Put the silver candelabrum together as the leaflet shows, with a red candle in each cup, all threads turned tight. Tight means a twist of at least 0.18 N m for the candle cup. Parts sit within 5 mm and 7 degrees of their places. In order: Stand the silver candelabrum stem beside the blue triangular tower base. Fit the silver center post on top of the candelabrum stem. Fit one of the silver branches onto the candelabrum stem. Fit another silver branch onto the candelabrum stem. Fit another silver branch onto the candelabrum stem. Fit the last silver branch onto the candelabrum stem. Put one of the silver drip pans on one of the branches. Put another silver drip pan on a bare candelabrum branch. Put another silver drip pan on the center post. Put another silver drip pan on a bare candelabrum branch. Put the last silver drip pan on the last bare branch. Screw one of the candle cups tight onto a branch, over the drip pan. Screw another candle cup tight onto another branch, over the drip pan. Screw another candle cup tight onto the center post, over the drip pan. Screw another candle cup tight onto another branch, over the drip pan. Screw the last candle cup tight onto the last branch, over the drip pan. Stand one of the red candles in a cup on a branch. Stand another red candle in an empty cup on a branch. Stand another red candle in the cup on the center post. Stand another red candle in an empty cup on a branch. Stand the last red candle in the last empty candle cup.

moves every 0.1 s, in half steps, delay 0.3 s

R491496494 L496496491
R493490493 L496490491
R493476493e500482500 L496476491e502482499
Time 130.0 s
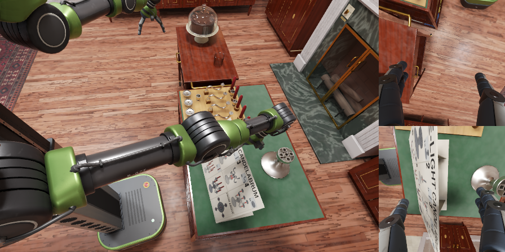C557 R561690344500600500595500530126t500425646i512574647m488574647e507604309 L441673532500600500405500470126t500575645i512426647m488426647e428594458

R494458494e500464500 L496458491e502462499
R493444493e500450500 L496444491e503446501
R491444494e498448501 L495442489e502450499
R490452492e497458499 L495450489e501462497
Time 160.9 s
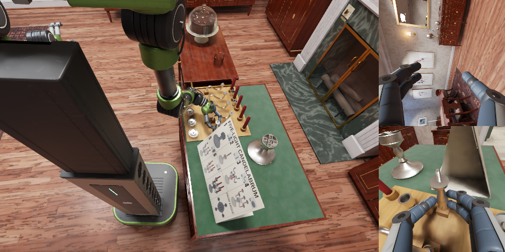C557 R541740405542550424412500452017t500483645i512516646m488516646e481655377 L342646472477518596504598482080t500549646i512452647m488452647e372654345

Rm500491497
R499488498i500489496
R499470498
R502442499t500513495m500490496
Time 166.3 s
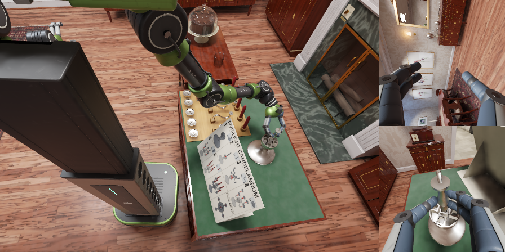C557 R607708374503552415400501497015t500484645i512516646m488516646e517645385 L342645472477518596504598482080t500549646i512452647m488452647e372654345

R498512497t500511496i500489496m500490496
Rt500504499i500496499m500496499
Rt500499500i500501500m500501500
R497498499t500498500i500502500m500502500
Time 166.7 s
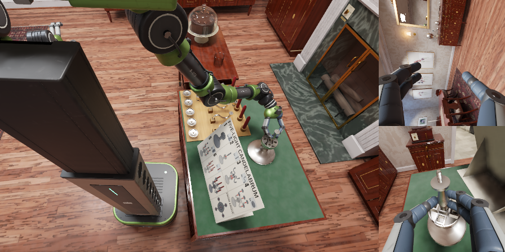C557 R608711374503552414400501497015t500484645i512516646m488516646e519644386 L342645472477518596504598482080t500549646i512452647m488452647e372654345

Rt500497500i500503500m500503500
Rt500497500i500504500m500504500
Rt500494500i500506500m500506500
Rm500504500
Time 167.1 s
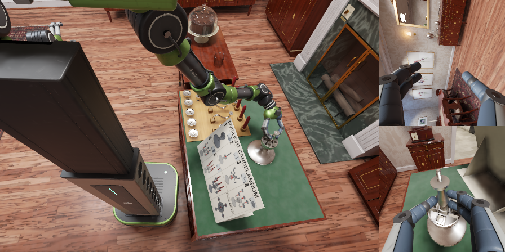C557 R607712374503552414400501497020t500482645i512518647m488518646e519644386 L342645472477518596504598482080t500549646i512452647m488452647e372654345

hold
hold
hold
hold
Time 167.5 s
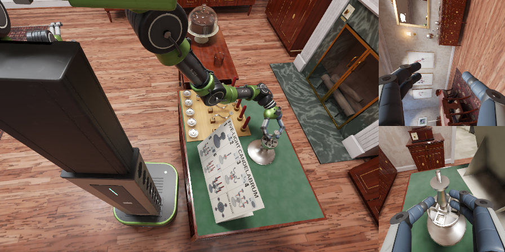C557 R607712374503552414400501497031t500476645i512523647m488523646e519644386 L342645472477518596504598482080t500549646i512452647m488452647e372654345

R497486517
R496476537i500499500
R488470554506508501500t500505499i500496499m500497499
R474474563512518504500t500502500i500498500m500498500
R458482567523530509500t500506498i500495499m500496499
R443492569531542511500t500499500i500500501m500500501
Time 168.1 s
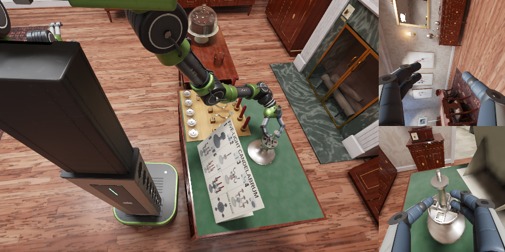C557 R607710377503552415400501497031t500475645i512524647m488523646e520643388 L342645472477518596504598482080t500549646i512452647m488452647e372654345

R431498573538552511500t500499501
R422504574543560510500i500501500
R416506573545564506500
R416508568547568502500
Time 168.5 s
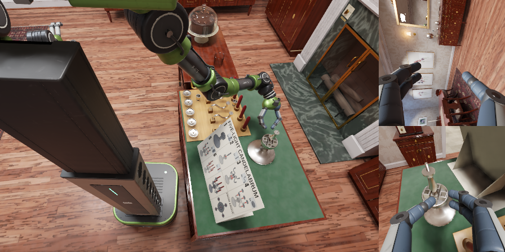C557 R600708389486562423401496515025t500479645i512521647m488521646e522640393 L342645472477518596504598482080t500549646i512452647m488452647e372654345

R413510565548568499500
R415512559547568495500
R414514555545570492500
R412516549543570488500
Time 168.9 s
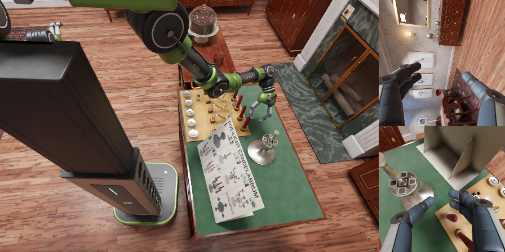C557 R586710402462578451412486546027t500478646i512521646m488522647e521641392 L342645472477518596504598482080t500549646i512452647m488452647e372654345

R411518543542570484500
R408522535540570481500
R407526523537570480500
R405532513535570477500
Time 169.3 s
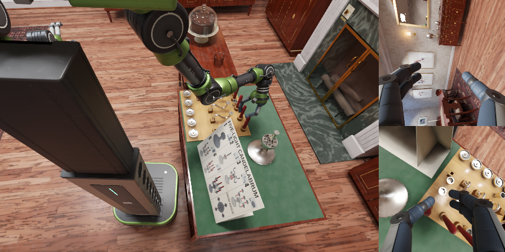C557 R572713412455588489434475571027t500478646i512521646m488522647e511648385 L342645472477518596504598482080t500549646i512452647m488452647e372654345

R407538502532568476500
R410544495528564477500
R422546494523556480500
R437548499517544482500
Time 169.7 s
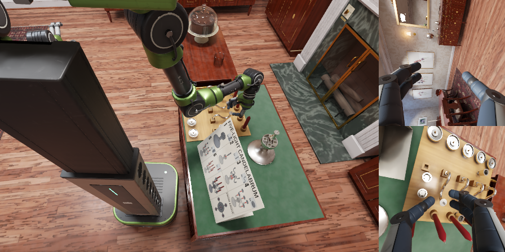C557 R557718417469592524462465586027t500478646i512521646m488522647e491655373 L342645472477518596504598482080t500549646i512452647m488452647e372654345

R458546506511530488500
R476542511
R491528508
R496516505
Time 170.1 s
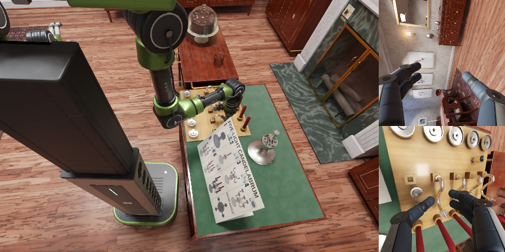C557 R545726417490591541484458589027t500478646i512521646m488522647e475656364 L342645472477518596504598482080t500549646i512452647m488452647e372654345

hold
hold
hold
hold
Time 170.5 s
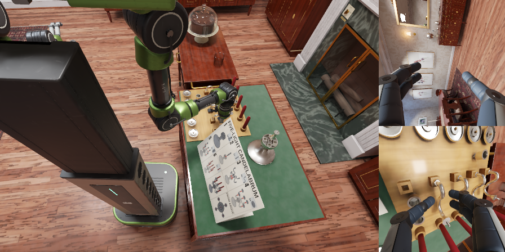C557 R544730419494590543487456589027t500478646i512521646m488522647e475656363 L342645472477518596504598482080t500549646i512452647m488452647e372654345

hold
R502500499
hold
R502500499
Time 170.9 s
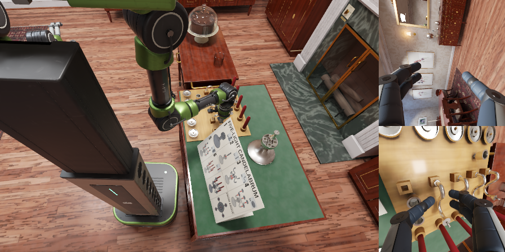C557 R544730419494590543487456589027t500478646i512521646m488522647e475656363 L342645472477518596504598482080t500549646i512452647m488452647e372654345

hold
hold
R498510504
R497520509
R497530514
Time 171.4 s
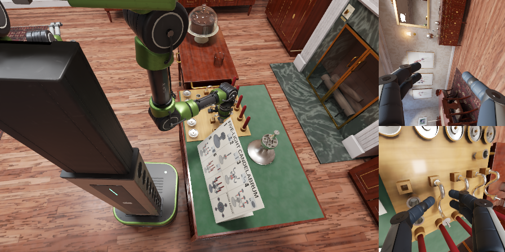C557 R544731419494590543487456589027t500478646i512521646m488522647e475656363 L342645472477518596504598482080t500549646i512452647m488452647e372654345

R497530514
R497528514
R498522511t500505500i500496500m500495500
R498516508t500506500m500494500
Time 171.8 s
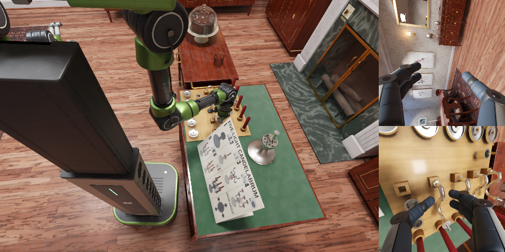C557 R544734421494590543487456589027t500478646i512521646m488522647e476656364 L342645472477518596504598482080t500549646i512452647m488452647e372654345

R498510504t500506500i500496501m500494500
R498506501t500506500i500496501m500494500
R499502498t500506500i500495500m500494500
Rt500506500i500494500m500494500
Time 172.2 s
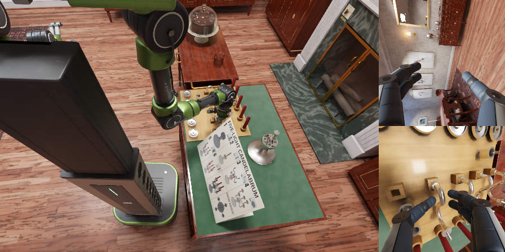C557 R543738423494590543487456589019t500482646i512518646m488518647e478656365 L342645472477518596504598482080t500549646i512452647m488452647e372654345

Ri500494500m500494500
Rt500500499i500494499m500499499
Rt500507497i500496498m500494497
Rt500515493i500491495m500488495
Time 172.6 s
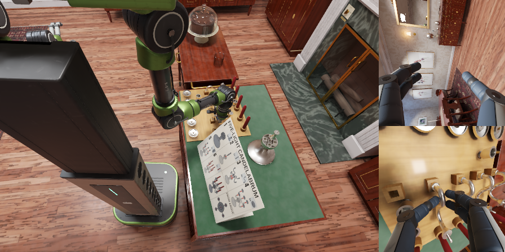C557 R543738423494590543487456589009t500488646i512513647m488513648e478656365 L342645472477518596504598482080t500549646i512452647m488452647e372654345

Rt500522489i500486493m500483493
Rt500522488i500484493m500482492
Rt500521489
Ri500484493
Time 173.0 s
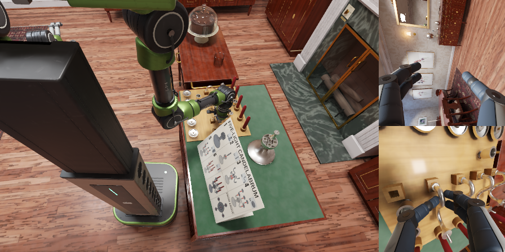C557 R543738423494590543487456589006t500489645i512512647m488512647e478656365 L342646472477518596504598482080t500549646i512452647m488452647e372654345

hold
hold
R499478498502502499500
R499456498
R498426497502500496500
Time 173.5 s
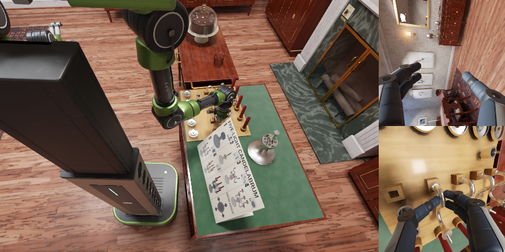C557 R543739423494590543487456589005t500489645i512511646m488512647e478656365 L342645472477518596504598482080t500549646i512452647m488452647e372654345

R499406496504502495500
R502402492506510494500
R507412488507522493500
R516432480506540494500
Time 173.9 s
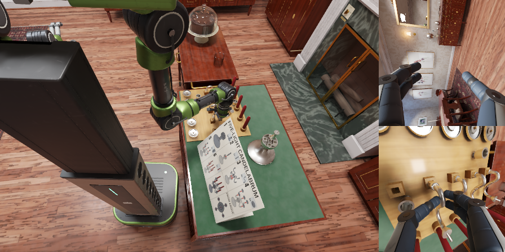C557 R543729423496590544487455589005t500490645i512511646m488512647e475656363 L342645472477518596504598482080t500549646i512452647m488452647e372654345

R524452472507556496500
R531464467508570497500
R533472466507578500500
R533476463507582500500
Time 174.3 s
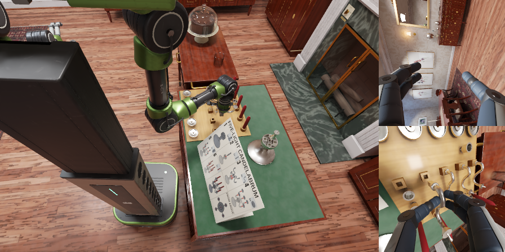C557 R546716420508588547503453588005t500490645i512511646m488512647e471656361 L342645472477518596504598482080t500549646i512452647m488452647e372654345

R535478462507582500500
R535478462507582500500
R536478464507582500500
R534480465506584501500
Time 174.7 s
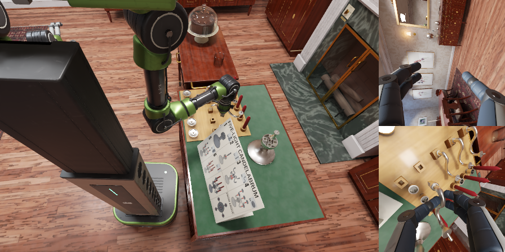C557 R552712415529586542541449576005t500490645i512511646m488512647e469656360 L342645472477518596504598482080t500549646i512452647m488452647e372654345

R537480466507584503500
R537482466507584503500
R537482466507582503500
R536482464507582503500
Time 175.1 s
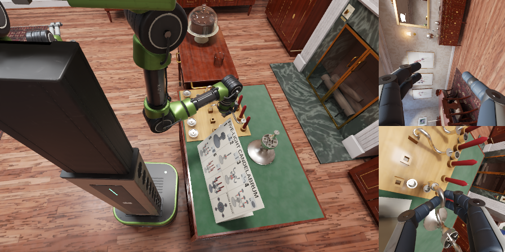C557 R558709409545585528571447547005t500490645i512511646m488512647e470656361 L342645472477518596504598482080t500549646i512452647m488452647e372654345

R537482466507584503500
R537482466507584503500
R537482466505584504500
R539482465506582506500
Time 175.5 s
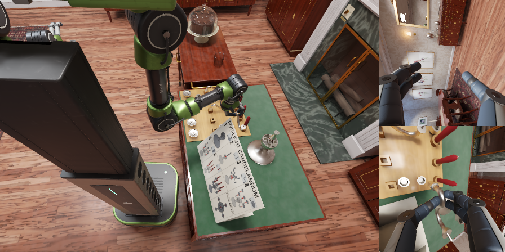C557 R565706403552585507585447507005t500490645i512511646m488512647e473656363 L342645472477518596504598482080t500549646i512452647m488452647e372654345

R539482465506582506500
R542482465506582506500
R540482466505584504500
R540484466505584504500
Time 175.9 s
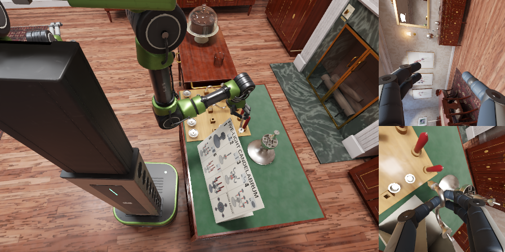C557 R572704397548586486579450465005t500490645i512511646m488512647e480656366 L342645472477518596504598482080t500549646i512452647m488452647e372654345

R542484465503584505500
R543484464504582507500
R542484462504582507500
R542484462503582505500
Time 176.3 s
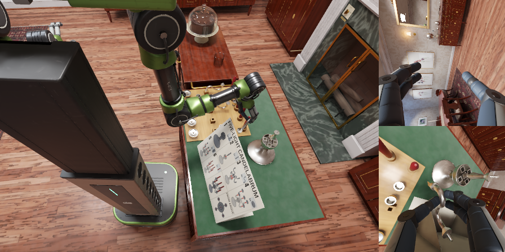C557 R578701391534588468555453431005t500490645i512511646m488512647e488656369 L342645472477518596504598482080t500549646i512452647m488452647e372654345

R542486462503584505500t500520490m500481491
R543488464503582505500
R543490464503580505500
R540494466502574506500
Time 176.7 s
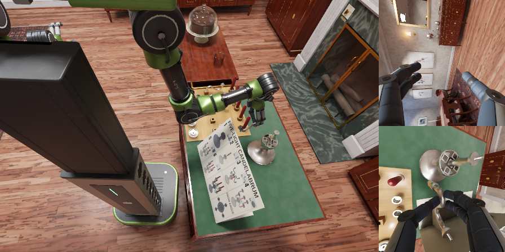C557 R585699385513590458518456412005t500490645i512511646m488512647e499654371 L342645472477518596504598482080t500549646i512452647m488452647e372654345

R537498468502564506500
R529508476500544507500
R521516481500528507500
R512514489
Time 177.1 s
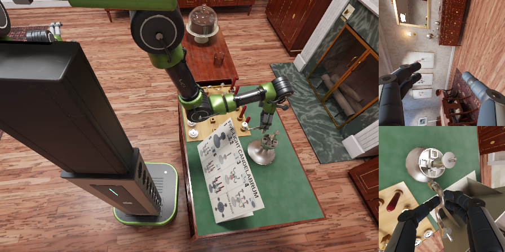C557 R592699379491590458481457411005t500490645i512511646m488512647e509650371 L342645472477518596504598482080t500549646i512452647m488452647e372654345

hold
R501500497
hold
hold
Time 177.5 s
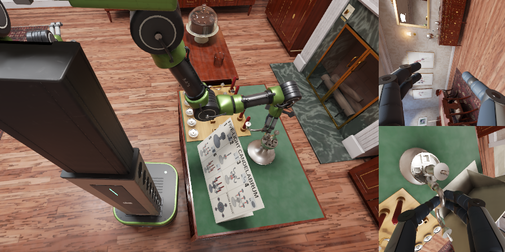C557 R595701377483590460472457414005t500490645i512511646m488512647e514649371 L342645472477518596504598482080t500549646i512452647m488452647e372654345

hold
R503504498496502505500
R511506498494502509500
R512508497492502510500
R511508498492502510500
R506508498
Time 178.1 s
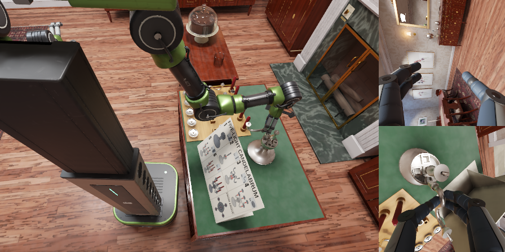C557 R595702377482589459472455415005t500490645i512511646m488512647e516648371 L342645472477518596504598482080t500549646i512452647m488452647e372654345

R502506499
R497506499t500519491i500483492
R497508499
R497510499
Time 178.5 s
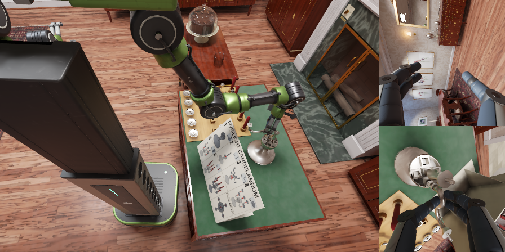C557 R597704377477587456473450417005t500490645i512511646m488512647e520646372 L342645472477518596504598482080t500549646i512452647m488452647e372654345

R499510498
R499506498
hold
hold
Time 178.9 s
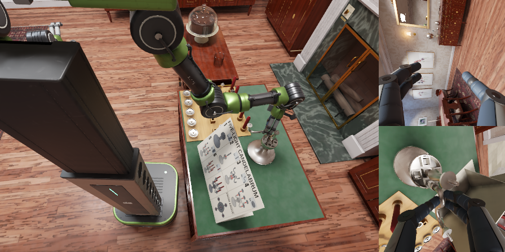C557 R597705377477586455473450417005t500489645i512511646m488512647e521645373 L342645472477518596504598482080t500549646i512452647m488452647e372654345

hold
hold
hold
R496496498
hold
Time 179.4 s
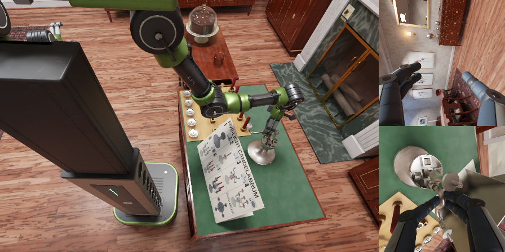C557 R597706377477586456473450417005t500489645i512511646m488512647e521645372 L342645472477518596504598482080t500549646i512452647m488452647e372654345

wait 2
R497504499
R497512499
R497518499
R499518498
R499516498
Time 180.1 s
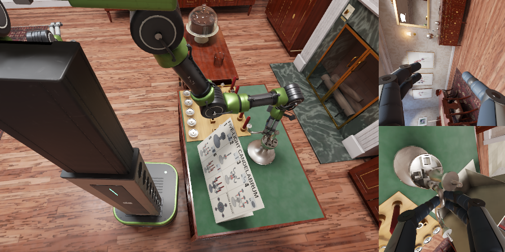C557 R597707377477586456473450417005t500489645i512511646m488512647e520646372 L342645472477518596504598482080t500549646i512452647m488452647e372654345

R498512497t500515494i500487495m500485494
Rt500505498i500496498m500495498
Rt500499500i500501500m500501500
Rt500498500i500502500m500502500
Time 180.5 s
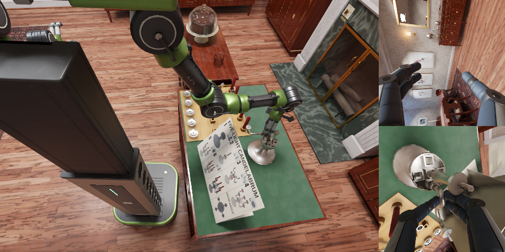C557 R597710377477586455474450417005t500489645i512511646m488512647e521645373 L342645472477518596504598482080t500549646i512452647m488452647e372654345

R497498499t500497500i500503500m500503500
Rt500496500i500504500m500504500
Rt500491499i500507500m500508499
Rt500493500m500506499
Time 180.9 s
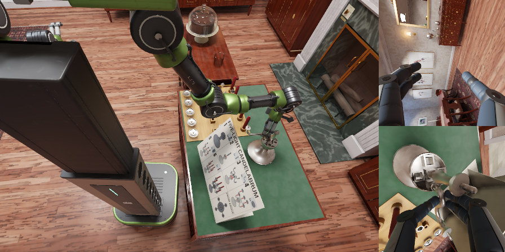C557 R597710377477587456473450417011t500486646i512514646m488514647e521645372 L342645472477518596504598482080t500549646i512452647m488452647e372654345

hold
hold
Rt500499500i500501500
hold
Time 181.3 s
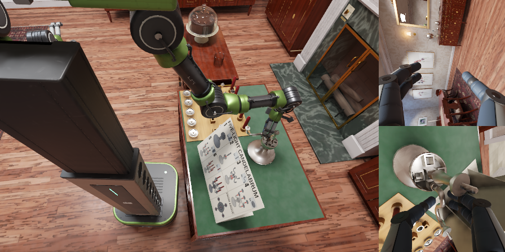C557 R597710377477586456473450417026t500479645i512520647m488521646e521645373 L342645472477518596504598482080t500549646i512452647m488452647e372654345

hold
R503478508
R506458520501498497500i500501500
R502444532499486496500
R489442538498472494500
R471448543497452495500
R456456546494438494500
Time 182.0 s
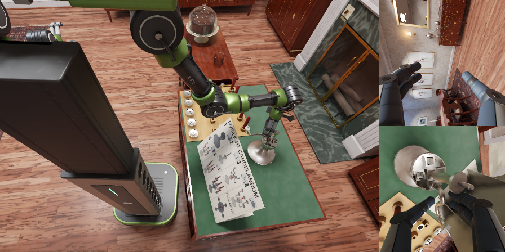C557 R598707379478587455474451417027t500478645i512521647m488521646e521645374 L342645472477518596504598482080t500549646i512452647m488452647e372654345

R447462547494426494500
R442470546493420493500
R439476545493418493500
R437480547493418493500
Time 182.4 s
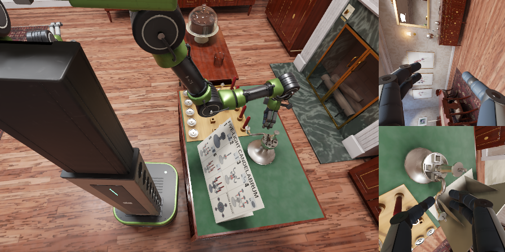C557 R594699386494586450496449414027t500478645i512522647m488521646e512649376 L342645472477518596504598482080t500549646i512452647m488452647e372654345

R436484548492418491500
R435488546492418491500
R435492546492416491500
R435494546493416493500
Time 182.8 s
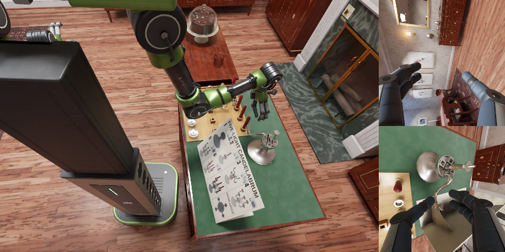C557 R585695394522584450532445423027t500478645i512522647m488521646e498653375 L342645472477518596504598482080t500549646i512452647m488452647e372654345

R436496545493416493500
R436498545494418492500
R438502544494418492500
R441506542496416491500
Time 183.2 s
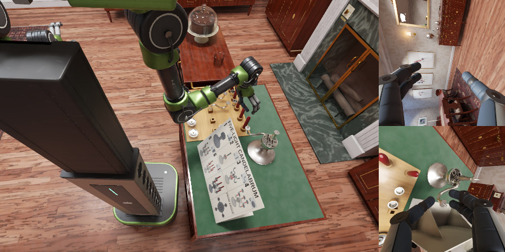C557 R575693403548580463561440449027t500478645i512522647m488521646e485656370 L342645472477518596504598482080t500549646i512452647m488452647e372654345

R445514539497416492500
R448518537497416492500
R450524536496416493500
R455530533497416492500
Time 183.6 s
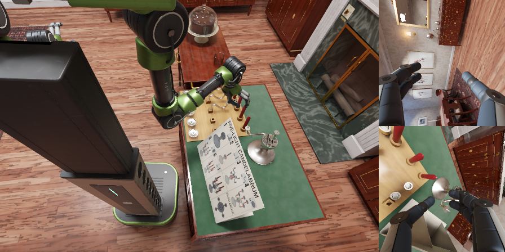C557 R565694411564576488574435484027t500478645i512522647m488521646e474656363 L342645472477518596504598482080t500549646i512452647m488452647e372654345

R458536531498416494500
R460542527498416494500
R462548526499414496500
R466554525499414496500
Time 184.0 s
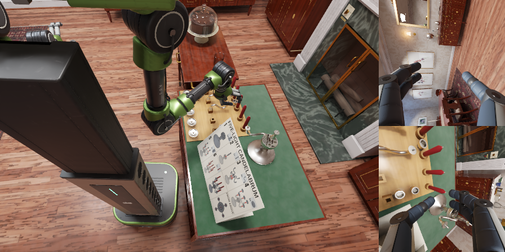C557 R557698418565573518571432521027t500478645i512522647m488521646e466655356 L342645472477518596504598482080t500549646i512452647m488452647e372654345

R469560523502414496500
R473562521502416496500
R474566522503416498500
R475568524503416498500
